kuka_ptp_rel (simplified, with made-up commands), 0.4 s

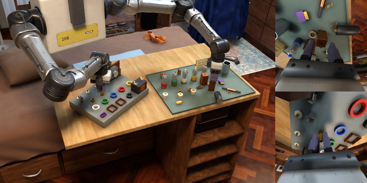R joints 78 3 -114 127 65 -79 -10, 225 37 864, 0 0 -100, 65 76 0, 15. L joints 48 76 -62 84 81 -75 50, 454 583 879, 1 0 -100, 68 -73 0, 44. Torso joints 347. Base. Camera 1344 -492 1829, -65 43 -62, 54 84 1

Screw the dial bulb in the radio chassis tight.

R: PTP_REL {A1 -7.44, A2 2.72, A3 5.77, A4 -0.02, A5 -2.75, A6 -7.97, A7 40.53}
R: GRIP(9.9)
